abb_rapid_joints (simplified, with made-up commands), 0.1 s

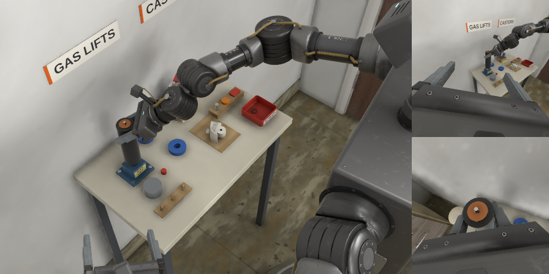R joints 77 3 -91 71 -32 -37 -75, 710 92 190, 69 39 -61, 49 -87 0, 49. L joints -32 60 51 131 -42 15 -119, 426 400 368, 75 -64 -20, -67 -70 -26, 110. Torso joints 737. Camera 64 642 1179, 35 -52 -78, -84 -55 -1
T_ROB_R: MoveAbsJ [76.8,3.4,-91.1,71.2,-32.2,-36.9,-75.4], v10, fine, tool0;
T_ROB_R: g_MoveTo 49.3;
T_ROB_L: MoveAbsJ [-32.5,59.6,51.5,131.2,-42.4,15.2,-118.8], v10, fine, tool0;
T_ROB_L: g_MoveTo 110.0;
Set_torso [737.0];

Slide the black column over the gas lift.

T_ROB_R: MoveAbsJ [76.6,3.3,-91.2,71.1,-32.2,-36.9,-75.4], v20, fine, tool0;
T_ROB_R: g_MoveTo 39.3;
T_ROB_L: MoveAbsJ [-32.5,59.5,51.5,131.2,-42.4,15.2,-118.8], v10, fine, tool0;
